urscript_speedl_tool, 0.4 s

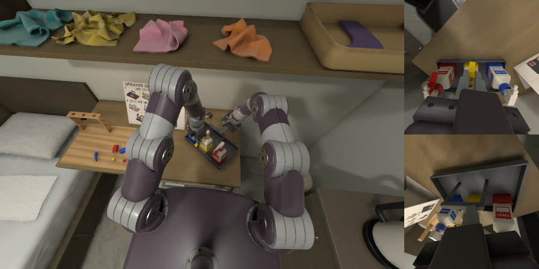R 121 755 524, -40 92 4, 64 31 -70, 0. L -25 711 437, 0 100 0, -56 0 83, 15. Base. Camera 916, 0 83 55, 100 0 0

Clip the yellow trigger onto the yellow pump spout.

speedl(in_tool([0.000, 0.000, 0.000, 0.00, 0.00, 0.00]), a=5) # right
rq_move(254) # right
speedl(in_tool([-0.019, 0.004, 0.005, 0.00, 0.00, 0.02]), a=5) # left
rq_move(255) # left
set_base([0.000, 0.000, 0.000])
